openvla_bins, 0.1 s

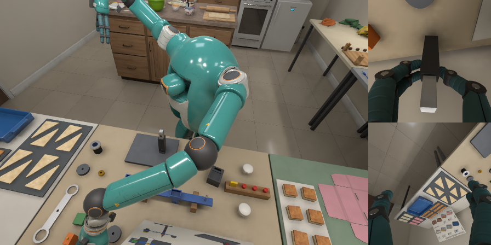R -382 -410 846, -27 75 60, 49 65 -58, 126, tips 0 -75 146, 12 74 147, -12 74 147. L -282 425 557, -25 91 32, 90 34 -28, 24, tips 0 21 145, 12 -20 146, -12 -20 147. Base. Camera 805, 4 -68 -73

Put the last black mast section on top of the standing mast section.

128 128 128 128 128 128 255 128 128 128 128 128 128 128 128 128 131 116 125 132 123 125 19 128 128 128 128 128 128 128 128 128 128 128 128
